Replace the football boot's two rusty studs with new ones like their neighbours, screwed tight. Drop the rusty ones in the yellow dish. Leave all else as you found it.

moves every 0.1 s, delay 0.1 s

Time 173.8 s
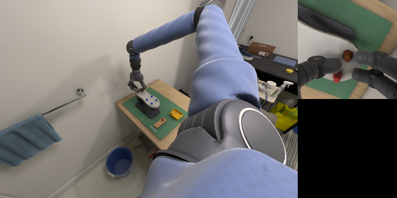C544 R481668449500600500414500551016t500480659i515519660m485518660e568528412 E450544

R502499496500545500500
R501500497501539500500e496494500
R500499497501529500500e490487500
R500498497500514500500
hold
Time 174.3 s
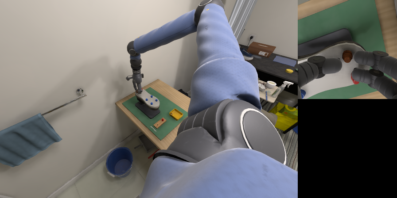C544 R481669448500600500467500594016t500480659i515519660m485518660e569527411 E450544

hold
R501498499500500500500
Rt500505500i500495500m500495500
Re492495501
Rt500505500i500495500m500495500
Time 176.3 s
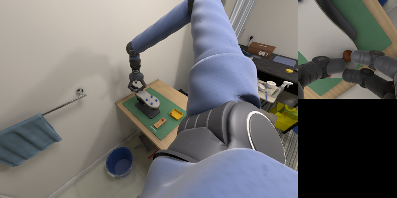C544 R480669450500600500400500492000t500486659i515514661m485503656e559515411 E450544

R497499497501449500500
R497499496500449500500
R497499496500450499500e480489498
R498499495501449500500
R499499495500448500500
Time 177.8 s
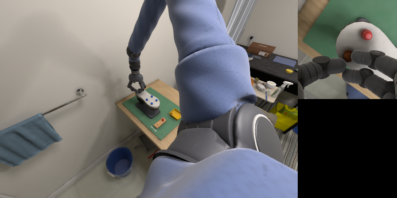C544 R480669446500600500600500492000t500487659i515515661m485503656e524488401 E450544

R504500501500452500500e479500496
R504500501500453500500e491504500
R504500502500454500500e498506503
R503500502500455500500e500507504
R502500502501459500500e510509507
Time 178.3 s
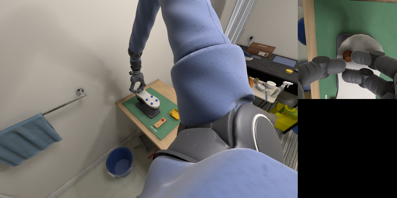C544 R482669447500600500567500574000t500486659i515515661m485503656e516485398 E450544

R501500502501467500500e520512510
R501500501500481500500e516512509
R500500501
hold
hold
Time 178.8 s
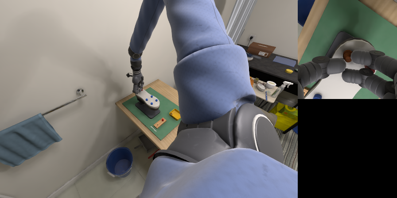C544 R482669447500600500533500595000t500486659i515514661m485502656e522487400 E450544

Rt500505497i500493497
Rt500501500i500499500
R500500500500500500500t500499500i500501500m500501500
Rt500497500i500503500m500503500
Rt500496500i500505500m500505500
Rt500493500i500507500m500512501
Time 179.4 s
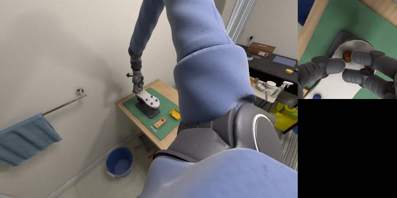C544 R482669448500600500532500595002t500485659i515515661m485503656e522487400 E450544

Rm500514503
Ri500502499m500512503
hold
hold
Rm500502501
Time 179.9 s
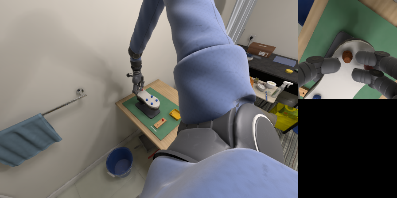C544 R482669447500600500533500595019t500478659i515521660m485519659e522487400 E450544

hold
Re502506503
R500497499e507507504
R500496498500506500500e521512508
R499497497500519500500e532518512
R499498497500533500500
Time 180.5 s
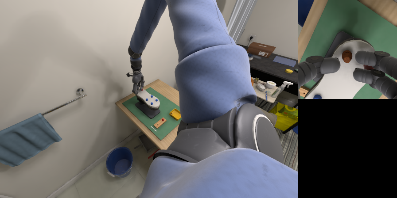C544 R482668447500600500536500593020t500478659i515521660m485520660e527488401 E450544

R499498496500543500500
R497498496501548500500
R496498496501550500500
R497498497500551500500
R497499498500551500500e520523509
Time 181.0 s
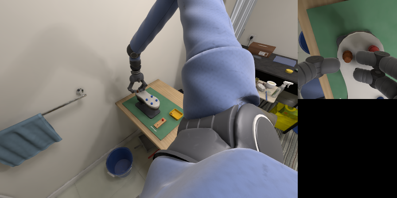C544 R481668446500600500592500539020t500478659i515521660m485520660e541496405 E450544

R497499499500551500500
R497499499500551500500
R497498500500551500500
R497498500500551500500
R497498501500551500500
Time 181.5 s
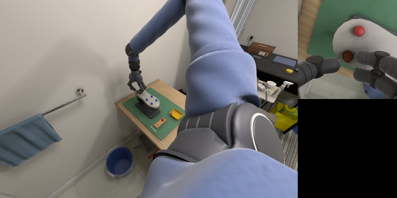C544 R479669446500600500584500446020t500478659i515521660m485520660e551505408 E450544

R498498501501550500500
R499498501501551500500e511521505
R500499501500551500500
R500499502500550500500
R501498502500545500500
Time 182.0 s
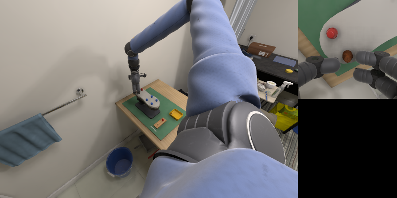C544 R478669448500600500503500400020t500478659i515521660m485520660e558515411 E450544

R500498501500537500500e497502501
R501501499500523500500
R500505498500509500500
R501507499
R500504499
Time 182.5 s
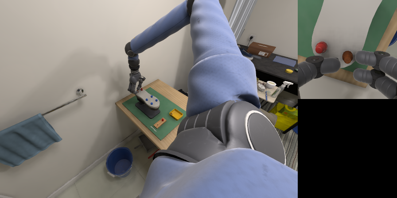C544 R478670449500600500449500414020t500478659i515521660m485520660e558517411 E450544

R500501499
R500499498501500500500
hold
hold
hold
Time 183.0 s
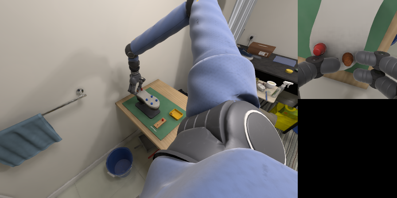C544 R478672449500600500449500414020t500478659i515521660m485520660e558518411 E450544

hold
R500498499
hold
R500498499
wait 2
Rt500506499i500495500m500495500
hold
R500498498500499500500t500505500i500495500m500495500
Rt500503500i500495500m500495500
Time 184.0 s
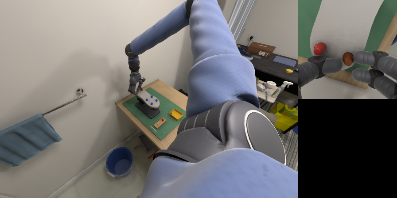C544 R478672449500600500449500414013t500482658i515518660m485517660e558518411 E450544

Rt500498500i500500499m500495500
R501498498500499500500m500495500
Ri500501499m500495500
Rm500495500
Rt500504499i500497500m500498499
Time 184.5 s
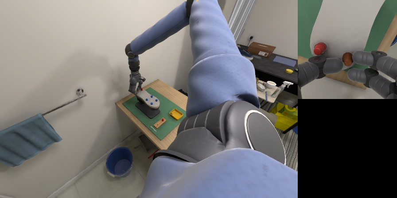C544 R478672449500600500451500413010t500481658i515517660m485510660e558517411 E450544

R500498499500499500500t500508497i500494498m500497497
R500498498500496500500t500505500i500500501m500499500
R500498498500492500500t500501499i500498499
R499499497500485500500t500504498i500495498m500497500
R499499497500476500500t500507496i500492496m500494497
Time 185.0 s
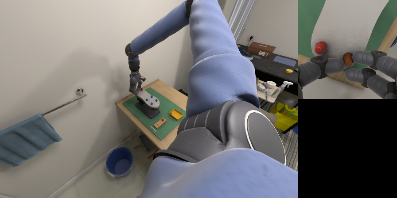C544 R478671449500600500457500410005t500484659i515517661m485507659e557517411 E450544

R499498496500463500500t500509495i500491496m500494496
R499498495500453500500t500510495i500490495m500495497
R500498495500449500500
R501499494500448500500
R501499494500448500500i500489495m500499500
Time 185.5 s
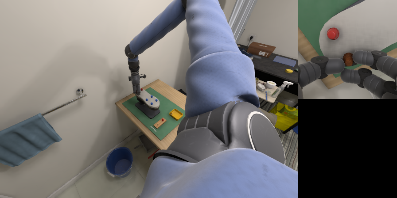C544 R478671448500600500527500404001t500485658i515517661m485500656e551510410 E450544

R502499495500450500500
R503498496500458500500
R502498497500468501500
R502498497500483501500
R502498498500495500500
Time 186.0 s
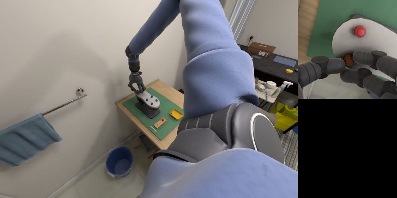C544 R479671446500600500590500456001t500485659i515517661m485500656e543501407 E450544

hold
hold
hold
R500497499
R500496499
hold
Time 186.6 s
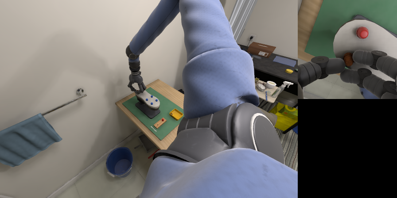C544 R479671446500600500592500460001t500485659i515517661m485500656e543500407 E450544

R501497498t500510495i500488494m500498500
R500497499
R500496499
Re501505502
R500495498i500485492m500498499
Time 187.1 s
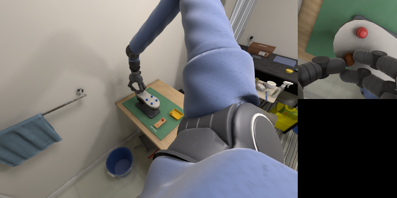C544 R479670446500600500592500460000t500486659i515518662m485499657e543500407 E450544

R500494499
R500492499
R500490498
R500488498
R500486498
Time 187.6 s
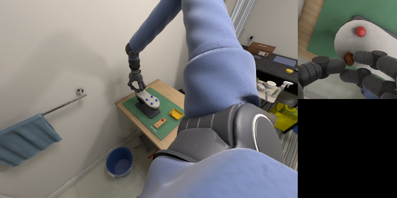C544 R479667446500600500592500460000t500486659i515518662m485499657e545499406 E450544

R500486498
R500489498
R500494498
R500497499
hold
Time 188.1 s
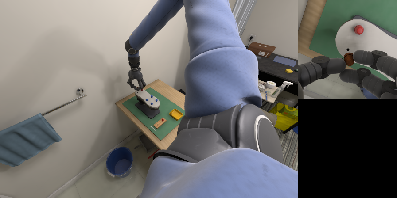C544 R479662446500600500592500460000t500486659i515518662m485499657e546495405 E450544

hold
R506491496500505500500
R513485493500511500500
R525486488501517500500
R538491483500523500500
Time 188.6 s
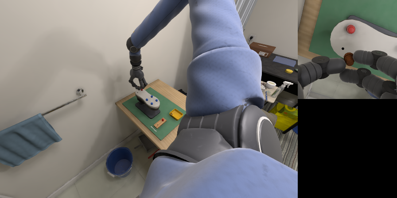C544 R483659445500600500586500450000t500486659i515518662m485499657e551494404 E450544

R548497480500528500500
R554502478500532499500
R555506477500533499500
R553509477500532499500e546507487
R552512478499532499500e523490486
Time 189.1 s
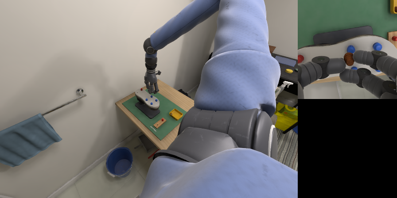C544 R510660434499600500546501411000t500486659i515518662m485499657e583500399 E450544

R552513478499532499500e517486486
R553516478500533499500e529500487
R555519479500533500500e537511487
R555525479500533500500e535515488
R553528480500533499500e528516491
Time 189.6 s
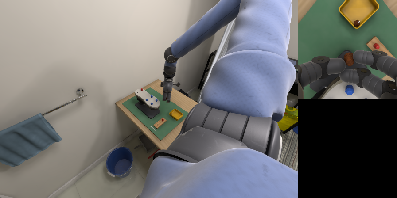C544 R540669424499600500485500401000t500486659i515518662m485499657e600497391 E450544

R544530483500531499500e522519495
R533530486500527499500e518522499
R521528490500520499500e512525503
R512522495500514500500
R505512497500508500500
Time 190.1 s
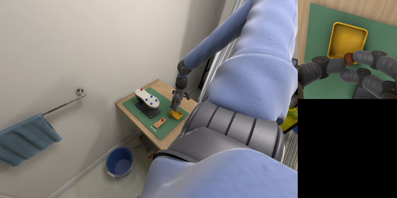C544 R558684417500600500441500419000t500486659i515518662m485499657e611506388 E450544

R501503498
hold
hold
hold
hold
R503506499
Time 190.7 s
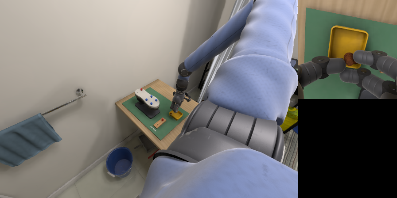C544 R559688417500600500436500423000t500486659i515518662m485499657e612509388 E450544

R506514498
R509520497
R509520498
R505515497
R502508498
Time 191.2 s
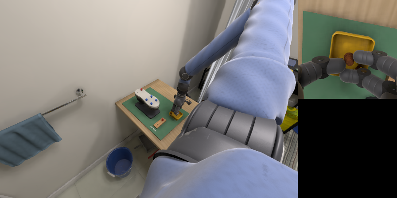C544 R562696417500600500436500423000t500486659i515518662m485499657e614516390 E450544

R500505499
R500504499
R500502499
hold
hold
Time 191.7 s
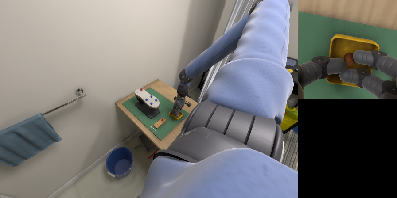C544 R563700416500600500436500423000t500486659i515518662m485499657e615520390 E450544

hold
Rt500504498i500492496m500499500
Rt500499500i500499500m500499500
Rt500498500i500502500m500502500
Rt500497500i500504500m500503500
Rt500495500i500506500m500509501
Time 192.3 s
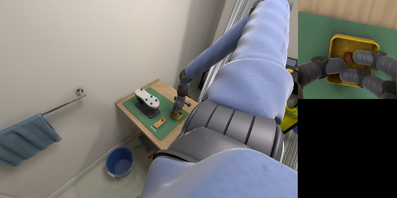C544 R563700416500600500436500423002t500484659i515518662m485500657e615520390 E450544

Rt500493499i500507499m500519502
Ri500503498m500518502
Ri500499499m500513502
Rt500499500
Ri500498500
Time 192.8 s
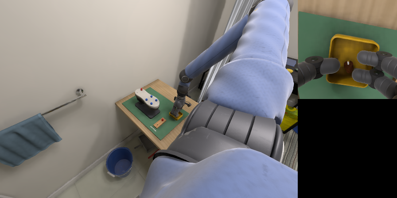C544 R563700416500600500436500423021t500477658i515523660m485519659e615520390 E450544

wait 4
R500496498
R500492498
R500487499
R501481499
R501479498
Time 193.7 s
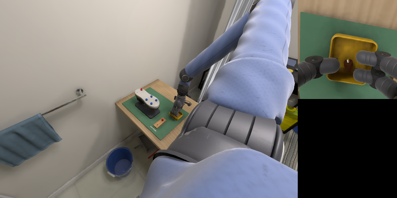C544 R562697416500600500436500423022t500477659i515522660m485520660e614517390 E450544

R500481498
R500488499
R500494500
hold
hold
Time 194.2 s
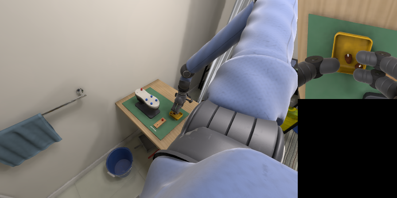C544 R563690417500600500436500423022t500477659i515522660m485520660e613510388 E450544

hold
R493497495
R484497491e499508504
R475497487e498513506
R467497484
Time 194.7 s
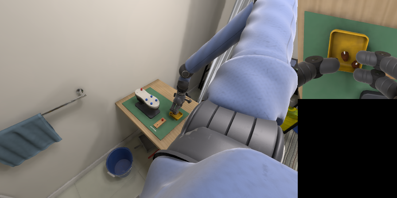C544 R559690415500600500436500423022t500477659i515522660m485520660e612510389 E450544

R460497481
R455499478
R457501479
R464504482
R474506488
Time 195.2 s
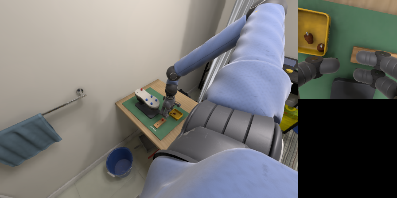C544 R538690405500600500436500423022t500477659i515522660m485521660e615527392 E450544

R484508492
R493505495
hold
Rm500501500
hold
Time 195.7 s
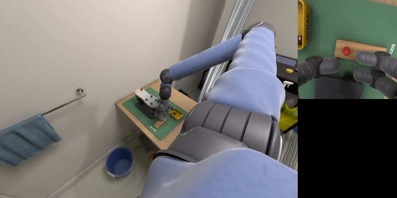C544 R530693401500600500436500423022t500477659i515522660m485521660e618545392 E450544

R499500499
R499504500500499500500
R499509500
R499513501500498500500
R499515501
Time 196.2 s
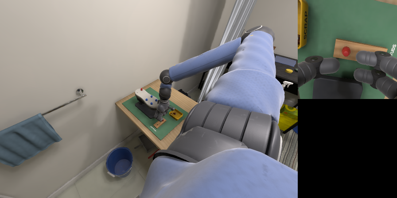C544 R530695402500600500436500423022t500477659i515522660m485521660e620550391 E450544

R499513499501499500500
R500511499
R500509499
R499506499
R500504499
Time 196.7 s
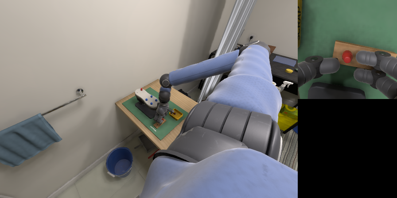C544 R530703402500600500438500422022t500477659i515522660m485521660e623563389 E450544

R500502499
hold
hold
hold
R501499498t500505500i500495499m500495500
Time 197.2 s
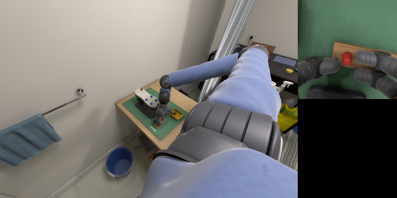C544 R530705402500600500438500422022t500477659i515522660m485521660e623566388 E450544

hold
Ri500495500
Rt500503500i500495500m500495500
Rt500503500i500495500m500495500
R500498499t500503500i500495500
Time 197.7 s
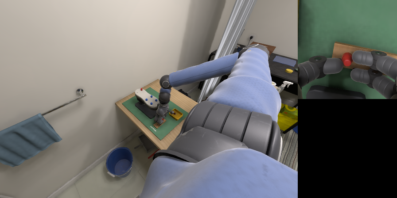C544 R530705402500600500438500422011t500482659i515516660m485515660e623565388 E450544

Rt500498500i500500499m500495500
Ri500500499m500495500
Rm500495500
Rt500502499i500499500m500500499
Rt500506498i500496499m500499499
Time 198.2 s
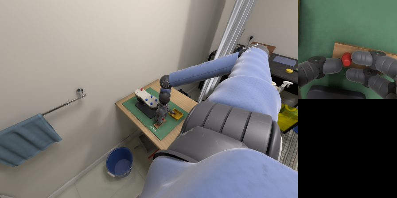C544 R530705402500600500438500422008t500481659i515515660m485508660e623565388 E450544

Rt500504500i500497500m500498500
Rt500502499i500499499m500500501
Rt500504498i500496498m500498499
Rt500506496i500494497m500497498
R500498499t500507496i500493497m500496498
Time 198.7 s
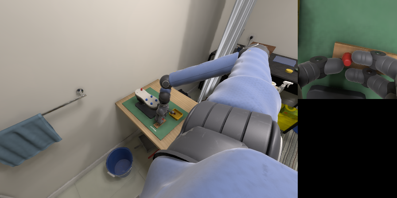C544 R530705402500600500438500422006t500483659i515516660m485508660e623565388 E450544

R500496498t500508496i500492496m500496498
R500494498
R500491499i500490495
R501485498m500499500
R501478496
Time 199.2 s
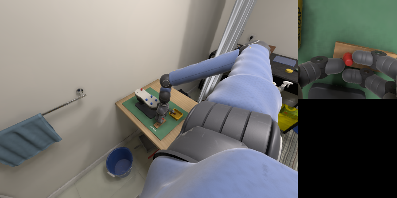C544 R530703402500600500438500422003t500484659i515517661m485503657e623562389 E450544

R501469496
R502461496
R499452499
R493444504499499500500
R485444510499487500500
